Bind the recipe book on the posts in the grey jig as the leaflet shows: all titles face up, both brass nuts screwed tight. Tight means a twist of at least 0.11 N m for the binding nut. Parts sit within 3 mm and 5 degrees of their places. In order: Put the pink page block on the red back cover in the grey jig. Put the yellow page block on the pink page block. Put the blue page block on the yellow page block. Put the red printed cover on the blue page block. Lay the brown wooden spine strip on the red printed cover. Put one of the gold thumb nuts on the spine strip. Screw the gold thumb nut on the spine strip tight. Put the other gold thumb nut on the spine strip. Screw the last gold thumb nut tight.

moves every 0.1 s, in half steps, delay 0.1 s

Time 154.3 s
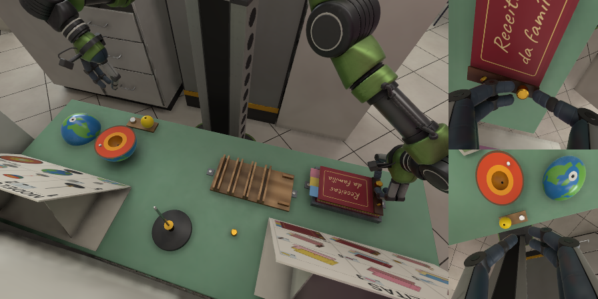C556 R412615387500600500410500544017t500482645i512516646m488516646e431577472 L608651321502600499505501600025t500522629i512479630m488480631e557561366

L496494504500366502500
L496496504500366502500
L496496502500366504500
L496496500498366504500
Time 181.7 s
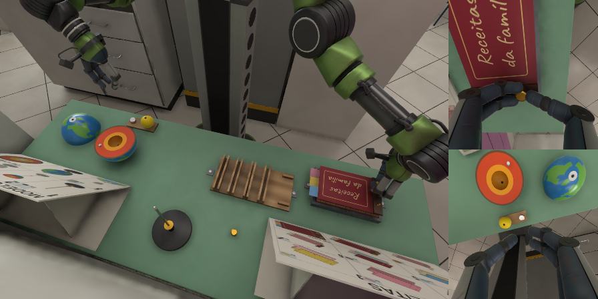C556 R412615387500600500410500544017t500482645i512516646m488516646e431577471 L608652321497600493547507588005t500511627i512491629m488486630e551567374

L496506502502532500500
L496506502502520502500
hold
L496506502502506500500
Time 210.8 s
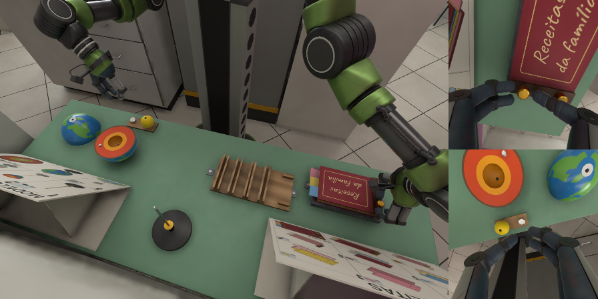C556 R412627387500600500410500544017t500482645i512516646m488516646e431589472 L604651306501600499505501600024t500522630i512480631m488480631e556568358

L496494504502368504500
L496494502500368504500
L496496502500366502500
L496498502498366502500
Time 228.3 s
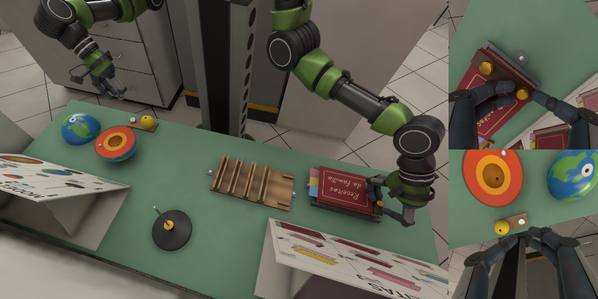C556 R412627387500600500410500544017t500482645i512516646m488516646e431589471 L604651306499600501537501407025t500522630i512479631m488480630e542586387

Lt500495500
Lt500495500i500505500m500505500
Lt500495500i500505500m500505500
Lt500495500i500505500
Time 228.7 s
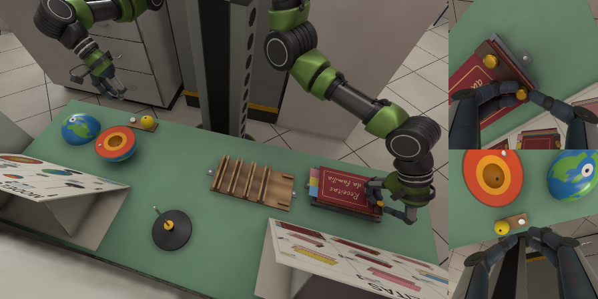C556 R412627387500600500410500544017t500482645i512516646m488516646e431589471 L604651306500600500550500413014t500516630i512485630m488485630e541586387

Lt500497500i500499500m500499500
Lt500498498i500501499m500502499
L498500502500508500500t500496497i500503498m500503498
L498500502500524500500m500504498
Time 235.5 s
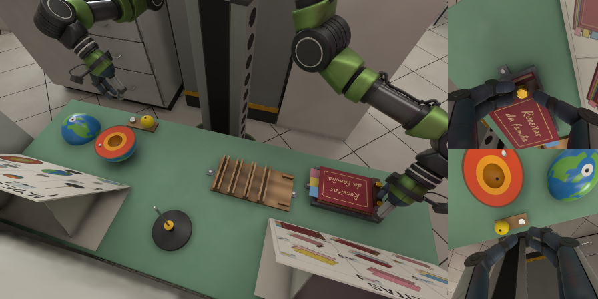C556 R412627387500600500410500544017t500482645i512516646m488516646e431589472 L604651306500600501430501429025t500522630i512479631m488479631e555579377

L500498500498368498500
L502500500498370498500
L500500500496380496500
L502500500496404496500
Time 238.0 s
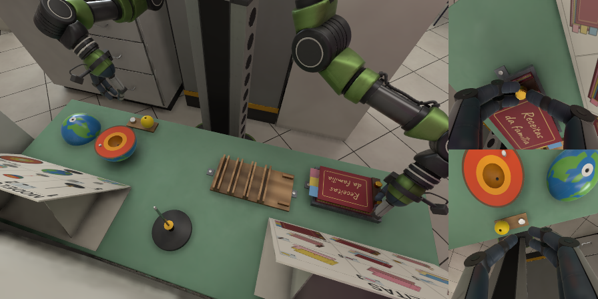C556 R412627387500600500410500544017t500482645i512516646m488516646e431589472 L603652306501600500422500438008t500512628i512487631m488488630e556579377

L498494504500608502500
L500494504500608502500
L500496504500608500500
L500494506500606500500
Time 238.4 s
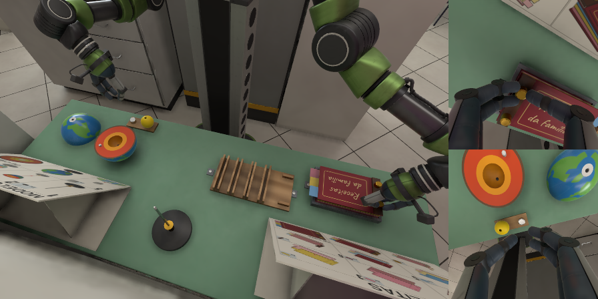C556 R412627387500600500410500544017t500482645i512516646m488516646e431589471 L603652306500600499400500499008t500512628i512487631m488488631e563571367

L500494506502606500500
L500494504502608500500
L500496504502608500500
L500496504502602500500
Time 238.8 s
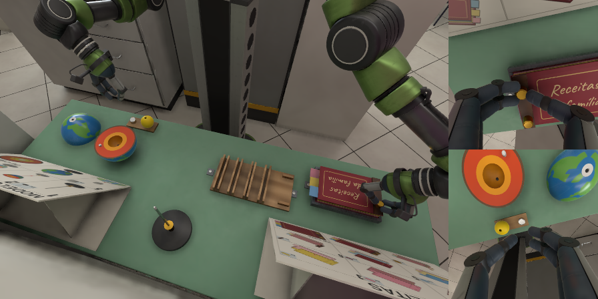C556 R412627387500600500410500544017t500482645i512516646m488516646e431589472 L603652306500600499415500553008t500512628i512487631m488488631e567563358

L500496504502586500500
L500496502500568498500
L500496502498556498500
L500498502498550496500
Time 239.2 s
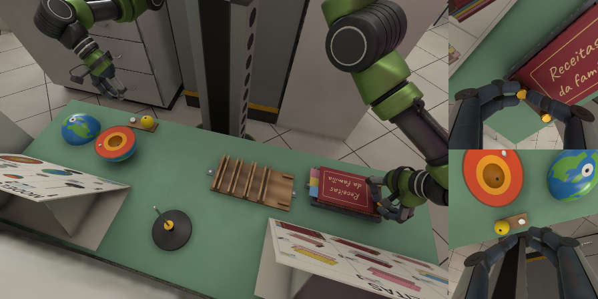C556 R412627387500600500410500544017t500482645i512516646m488516646e431589472 L604652306499600499458500591008t500512628i512487631m488488631e565561354

L500500502496548496500
L500502502496546496500
L500504502494546498500
L500504502494546498500
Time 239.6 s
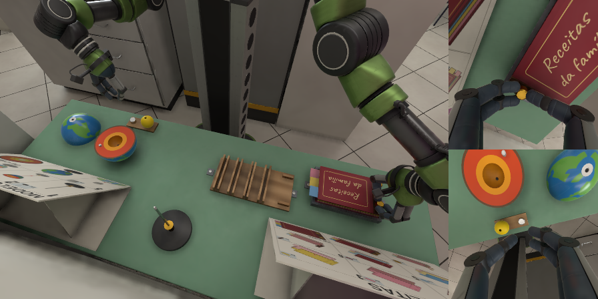C556 R412627387500600500410500544017t500482645i512516646m488516646e431589472 L604652306500600497486503599007t500512629i512487631m488488630e560565357

L500504502494544498500
L500504502496544498500
L500504502498542498500
L500504502500540498500
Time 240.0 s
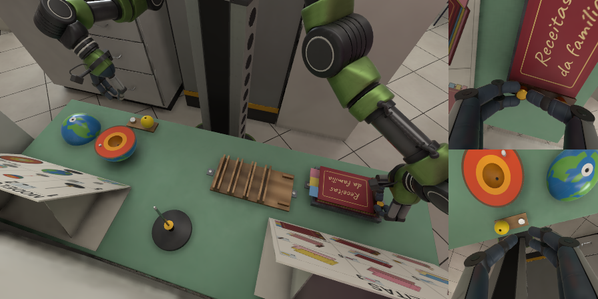C556 R412627387500600500410500544017t500482645i512516646m488516646e431589472 L604652306498600494513507599007t500512628i512487631m488489630e557570360

L498504502500532498500t500491495i500511493
L498504502500524498500
hold
hold
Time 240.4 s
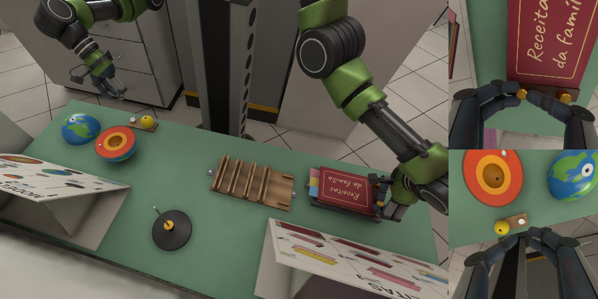C556 R412627387500600500410500544017t500482645i512516646m488516646e431589471 L604652306497600494531507595007t500512628i512486631m488490630e555572362

hold
L498500502500502500500t500492496i500511494m500505498
L498496502t500496499i500505498m500502499
Lt500501500i500499500m500499500
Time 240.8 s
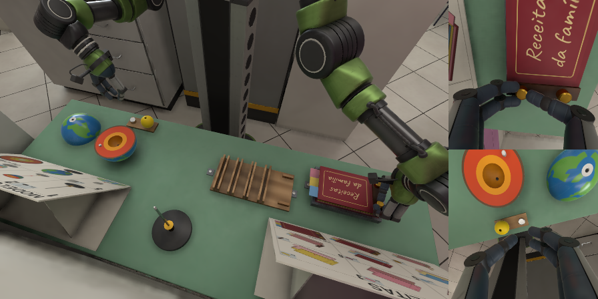C556 R412627387500600500410500544017t500482645i512516646m488516646e431589471 L604652306497600494532507594007t500512628i512486631m488490630e554572362

Lt500502500i500498500m500498500
Lt500503500i500497500m500497500
Lt500504500i500496500m500496500
L500498502t500505500m500493500
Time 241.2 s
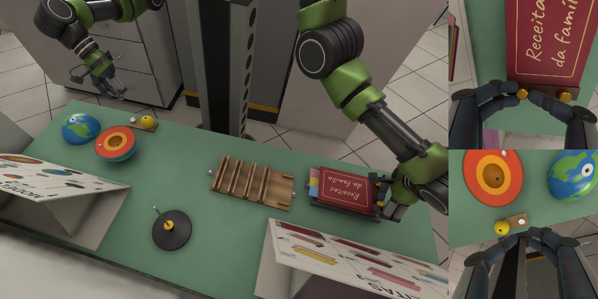C556 R412627387500600500410500544017t500482645i512516646m488516646e431589472 L604652306497600494532507594011t500515629i512484631m488488630e554572362

Lt500506500m500492500
Lt500505501m500495501
hold
L498496502t500503502
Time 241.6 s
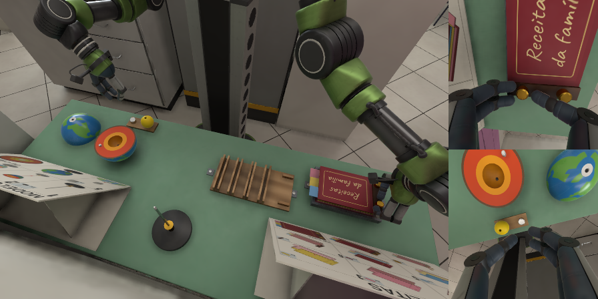C556 R412627387500600500410500544017t500482645i512516646m488516646e431589472 L604652306497600494533507594022t500520628i512481631m488481630e554572362

L498492502500498500500
L496494502500484500500m500501500
L498496502500468500500t500500501
L498496504500458498500t500498500
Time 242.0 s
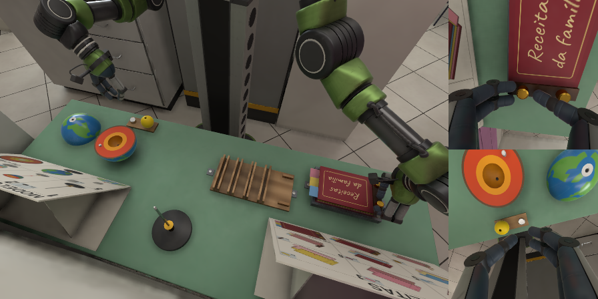C556 R412627387500600500410500544017t500482645i512516646m488516646e431589472 L604651306497600494527507596024t500523630i512481631m488481631e554572362

L498496504500458500500t500498499
L498498504500470500500t500498499
hold
hold
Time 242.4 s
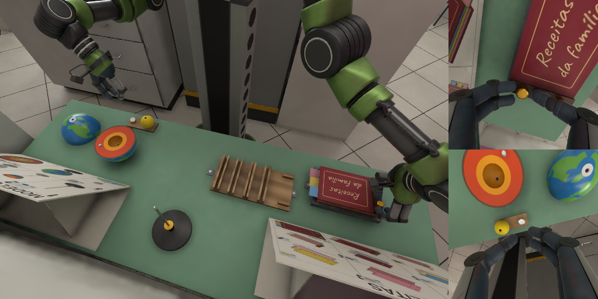C556 R412627387500600500410500544017t500482645i512516646m488516646e431589472 L604651306499600493506507600022t500521630i512481631m488481631e556570361

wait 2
L498502504
L498506504t500496500i500505500m500504500
Lt500495500m500505500
Li500505500m500505500
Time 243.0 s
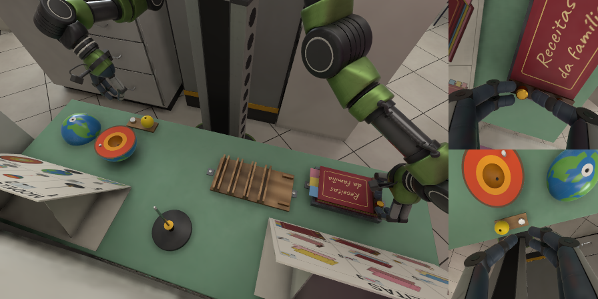C556 R412627387500600500410500544017t500482645i512516646m488516646e431589472 L604652306499600494505506600020t500520629i512482631m488482631e557570361

L498502502t500496501i500505500m500505500
Lt500496501i500505500m500502500
Lt500496501i500501500m500500499
Lt500499500i500502499m500502499
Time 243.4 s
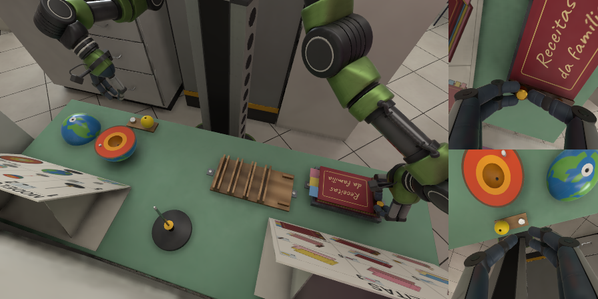C556 R412627387500600500410500544017t500482645i512516646m488516646e431589472 L604652306499600494505506600010t500514629i512487631m488486631e557570360

Lt500495496i500505496m500506497
Lt500492494i500509495m500510496
Lt500490493i500510494m500510495
Li500509495
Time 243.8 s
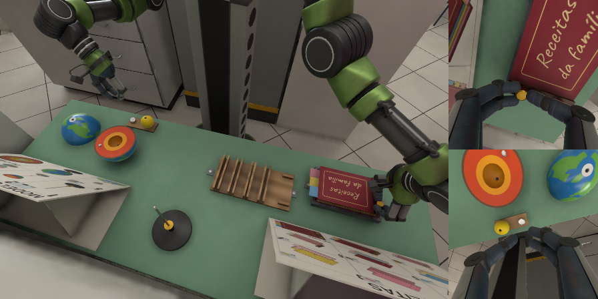C556 R412627387500600500410500544017t500482645i512516646m488516646e431589472 L604652306499600494505506600008t500513628i512488630m488488630e557570360

hold
L498502504500504500500
L498502502500516500500
L498504502500526500500
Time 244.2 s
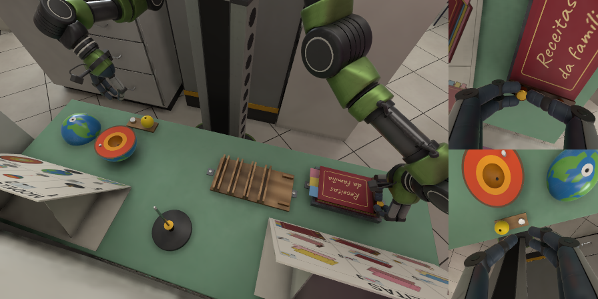C556 R412627387500600500410500544017t500482645i512516646m488516646e431589472 L604652306499600493506507600007t500513628i512488630m488488630e556570361

L498504502500534500500
L498504502500536500500
L498504502502536500500
L498504502502536500500
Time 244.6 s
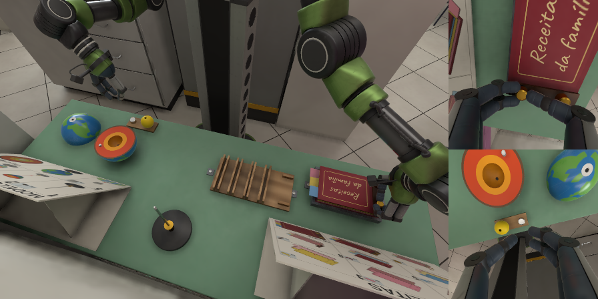C556 R412627387500600500410500544017t500482645i512516646m488516646e431589472 L604652306498600493525507597007t500512628i512487630m488488630e555571362

L498504502500538500500
L496502502500536500500t500491495i500511495m500506497
L496502504500526500500
L496502504500516500500
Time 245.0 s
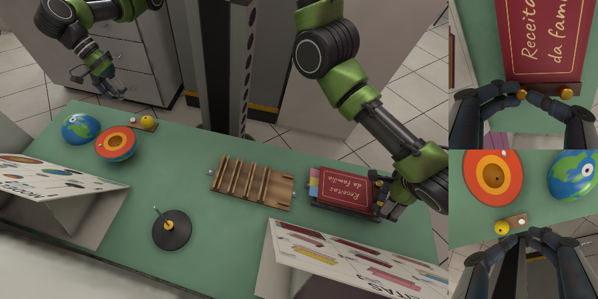C556 R412627387500600500410500544017t500482645i512516646m488516646e431589471 L604652306496600494544507589006t500512627i512487630m488490629e553573364

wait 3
L498500502t500494497i500509496m500504498
L498498502t500498499i500503499m500501500
Lt500501500i500499500m500499500
Lt500502500i500498500m500498500
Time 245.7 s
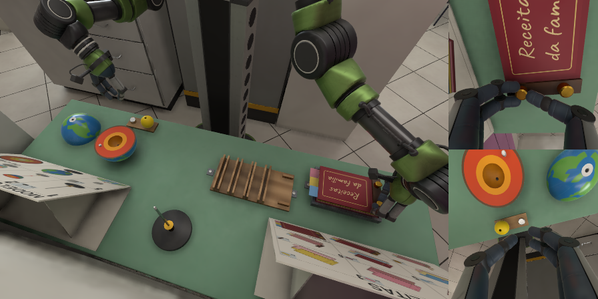C556 R412627387500600500410500544017t500482645i512516646m488516646e431589472 L604652306496600494548507587007t500513627i512486631m488490630e552574364

L498498502t500503500i500496500m500496500
Lt500504500i500496500m500495500
Lt500504500i500496500m500495500
Lt500504500
hold
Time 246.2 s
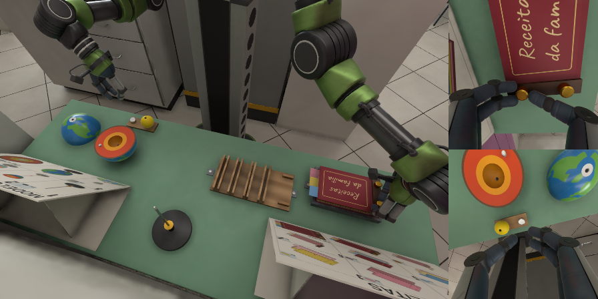C556 R412627387500600500410500544017t500482645i512516646m488516646e431589472 L604652306496600494549507587015t500516627i512482631m488485629e552574364

hold
L500494504
L498490504500498500500t500501501m500501500
L496492504500486500500t500500501m500499500
L496494502500470500500t500500502m500498501
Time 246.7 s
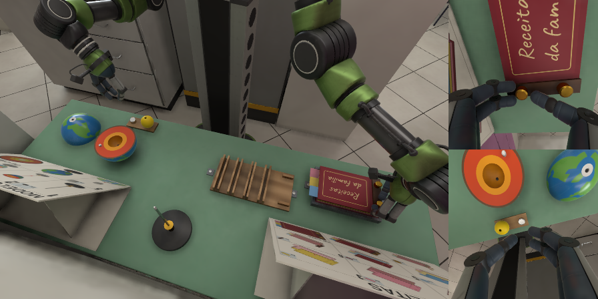C556 R412627387500600500410500544017t500482645i512516646m488516646e431589472 L604652306496600494549507587019t500519627i512481631m488484629e552574365

L498496502500460500500t500500502
L500496502500454500500t500501501m500498501
L498498504502454500500
L498498502500454500500t500501500
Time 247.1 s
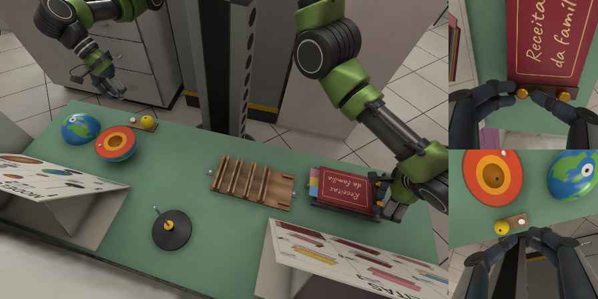C556 R412627387500600500410500544017t500482645i512516646m488516646e431589472 L604651306497600493529507595020t500519629i512481631m488482630e554572363

L498498502500454500500
L498498504500454500500
L498496502500454500500
L498496502500458500500
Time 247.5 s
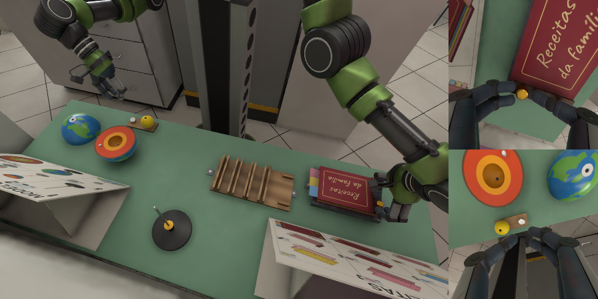C556 R412627387500600500410500544017t500482645i512516646m488516646e431589472 L604651306500600493501507600021t500520629i512481631m488482630e557570361

L498498504500470500500
hold
hold
hold
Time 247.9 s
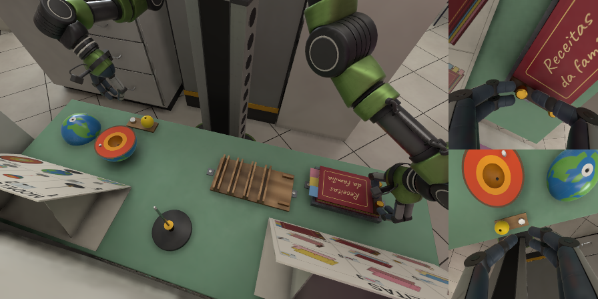C556 R412627387500600500410500544017t500482645i512516646m488516646e431589472 L603652307501600494481507598022t500520629i512481631m488482630e558569360

hold
L496500500
L496504500t500496500i500505499m500504500
L496504500m500505500
Lt500496500i500505499
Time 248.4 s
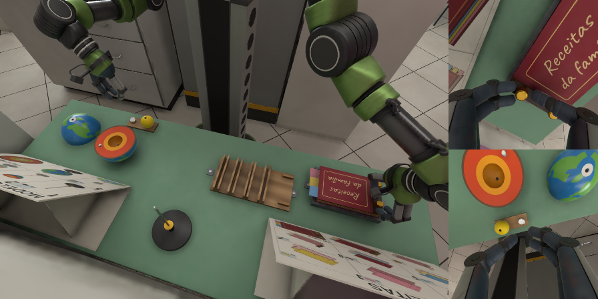C556 R412627387500600500410500544017t500482645i512516646m488516646e431589472 L603652306501600494481507598018t500518629i512482631m488483630e558569360

Lt500496501i500505500m500505500
Lt500496501i500504500m500499500
Lt500496501i500504501m500499500
Lt500501500i500505500
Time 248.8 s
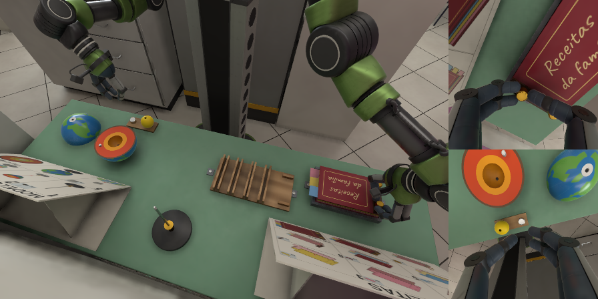C556 R412627387500600500410500544017t500482645i512516646m488516646e431589472 L603652306501600494481506598011t500514629i512488630m488485631e558568360

Li500505500
Li500505500
Lt500499500i500500499
Lt500492496i500504497m500506497
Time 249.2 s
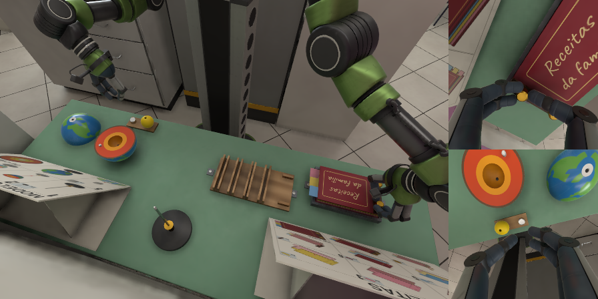C556 R412627387500600500410500544017t500482645i512516646m488516646e431589471 L603652306501600494481507598010t500515629i512492631m488484631e558568359

Lt500486492i500508494m500511494
Lt500483488i500512492m500514492
L498500502500502500500t500486491i500509495m500512494
L498502502500506500500i500506497m500514493
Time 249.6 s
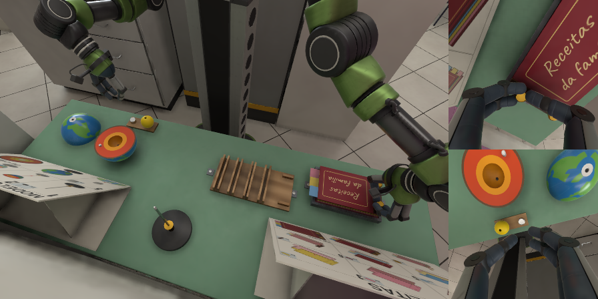C556 R412627387500600500410500544017t500482645i512516646m488516646e431589472 L603652306501600493481507598004t500512627i512495628m488485630e558569360

L500502500500518500500t500486491i500501502m500516491
L500504500500530502500m500517491
L500504502500538502500i500500503
L500504502500542500500
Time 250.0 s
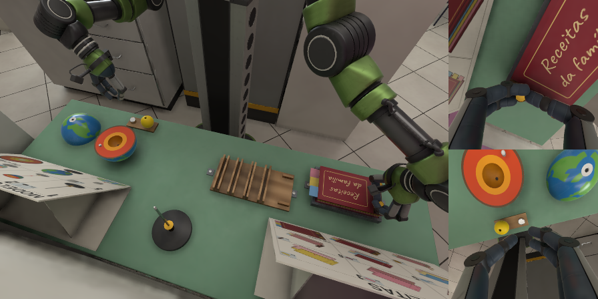C556 R412627387500600500410500544017t500482645i512516646m488516646e431589471 L603652306500600493492507599001t500511627i512500625m488484630e558569360

L498504500502544500500
L498504500502544500500
L498504500502544500500i500499504m500517490
L498504500500544500500
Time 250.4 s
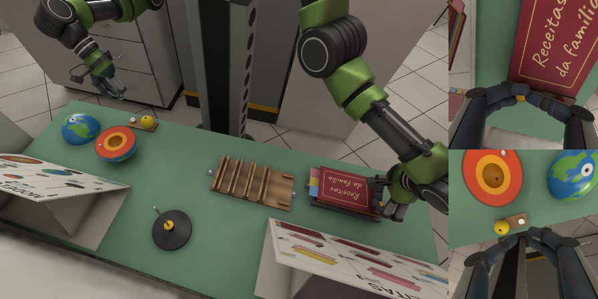C556 R412627387500600500410500544017t500482645i512516646m488516646e431589471 L603652307499600493518507598001t500511627i512500625m488485631e555571362

L498504500500544502500
L498506500502544502500
L498506500502546500500i500498504
L498506500502546500500
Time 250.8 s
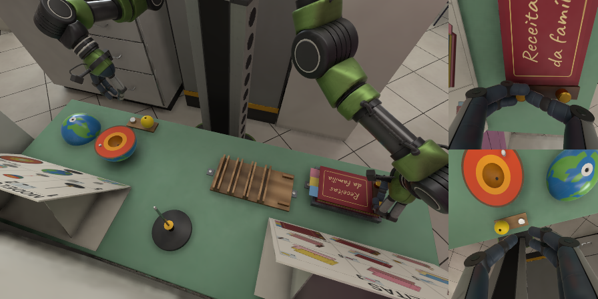C556 R412627387500600500410500544017t500482645i512516646m488516646e431589471 L603652307497600493542507591002t500511627i512500625m488485631e553574364

L498506500502546500500
L496506500502542500500i500497505m500517489
L496506500502532500500
L496506500502520502500
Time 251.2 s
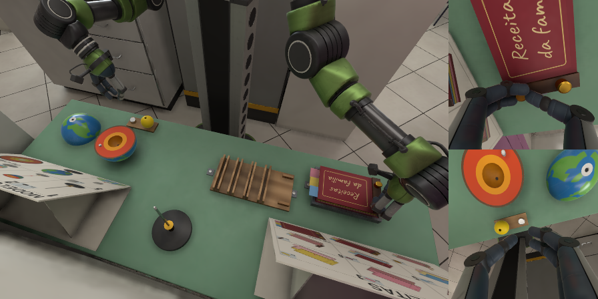C556 R412627387500600500410500544017t500482645i512516646m488516646e431589471 L604652307496600494563507577002t500511627i512499625m488485631e550576367

hold
Lt500485490i500496506m500517488
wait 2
L496502500t500492495i500498503m500509494
L498498500t500501500i500501500m500501500
Lt500502500i500499500m500499500
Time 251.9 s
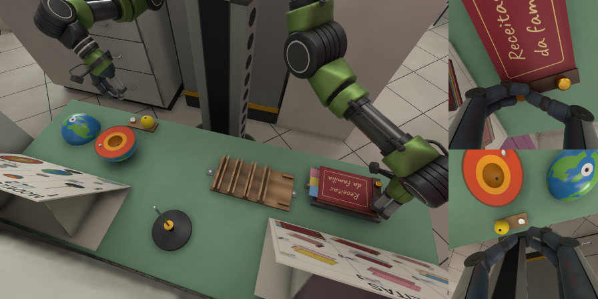C556 R412627387500600500410500544017t500482645i512516646m488516646e431589471 L604652307495600495567507574002t500511627i512499626m488485631e549577368

L500498500t500503500i500497500m500497500
L500496500500502500500t500503500i500495501m500495500
Lt500506500i500486503m500493500
L500498502t500507501i500483505m500497500
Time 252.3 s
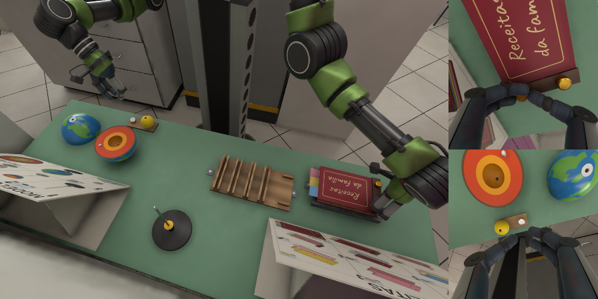C556 R412627387500600500410500544017t500482645i512516646m488516646e431589471 L604652307495600495568507573007t500515628i512498625m488482631e549577368

Lt500505502i500479506m500501500
Lt500501502i500484505
Lt500500501i500495502
L498496502t500500501i500502501
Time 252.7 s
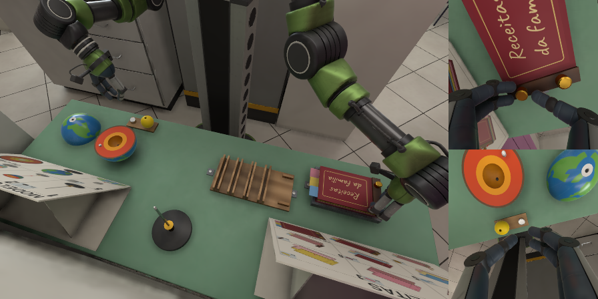C556 R412627387500600500410500544017t500482645i512516646m488516646e431589471 L604652307495600495568507573022t500520628i512481630m488480631e549577368

L496494500500498500500i500504500
L496494498500486500500
L498496500500472500500
L498498502500464500500
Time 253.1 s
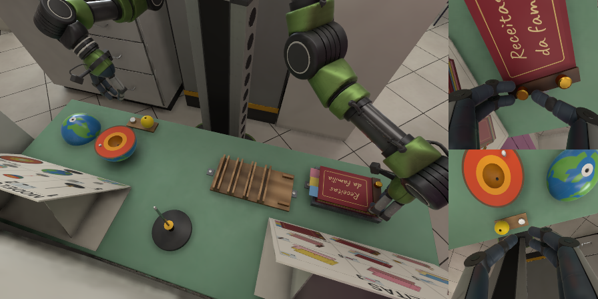C556 R412627387500600500410500544017t500482645i512516646m488516646e431589472 L603651306495600495566507575022t500520630i512480631m488481631e550576367

L498498504500460500500
L500496502500460500500
L500496502500460500500
L500498502500460500500
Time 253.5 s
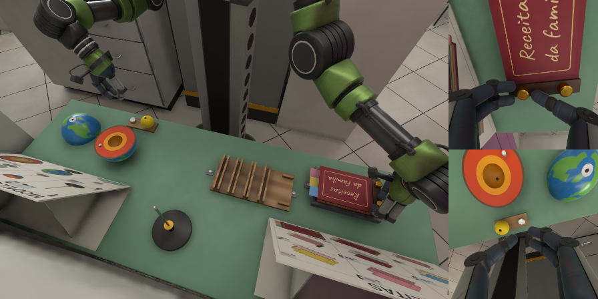C556 R412627387500600500410500544017t500482645i512516646m488516646e431589472 L603651306497600494547507588022t500520630i512481631m488481631e552574365

L498498504500460500500
L498498504500460500500
L498496502500460500500
L498496502500460500500
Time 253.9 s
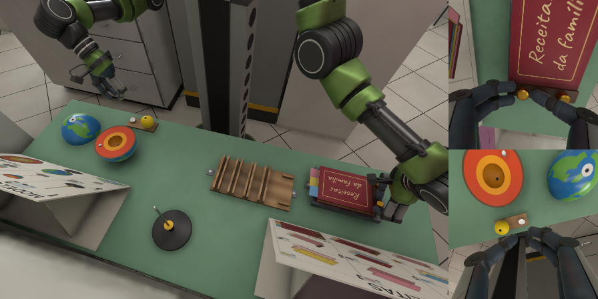C556 R412627387500600500410500544017t500482645i512516646m488516646e431589472 L603651306498600494524507597022t500520630i512481631m488481631e554572362

L498498504500462500500
L498498504500472500500
hold
hold
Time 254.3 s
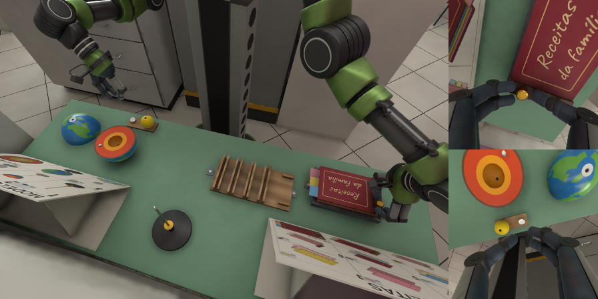C556 R412627387500600500410500544017t500482645i512516646m488516646e431589472 L603651306500600493502507600022t500520630i512481631m488481631e556570361

hold
hold
L500502502
L500506502t500496500i500505500m500505500
L500506502t500495500
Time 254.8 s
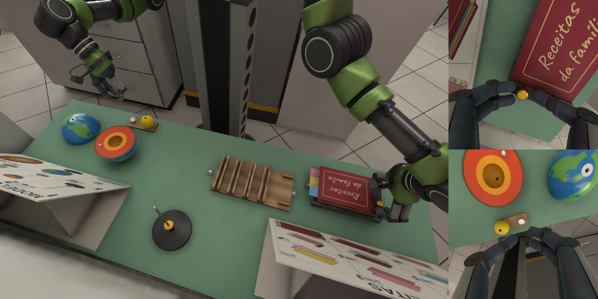C556 R412627387500600500410500544017t500482645i512516646m488516646e431589472 L603652306500600493500507600022t500520630i512481631m488481631e556570361

L498504504t500495500i500505500m500505500
Lt500495501i500505500m500506500
Lt500496501i500505500m500506500
L498502502t500501501i500505500m500500499
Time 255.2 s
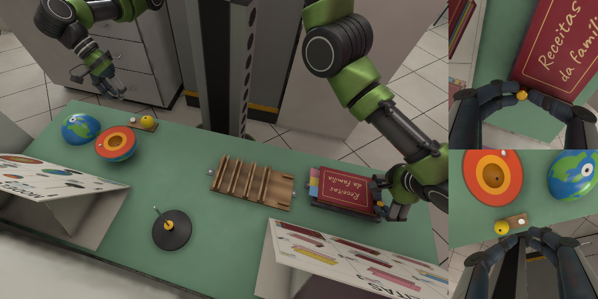C556 R412627387500600500410500544017t500482645i512516646m488516646e431589472 L603652306500600493500507600010t500514629i512487631m488486632e557570360

Li500506500
Lt500496498i500502498m500505497
Lt500489493i500506495m500510495
Lt500483489i500510492m500515493
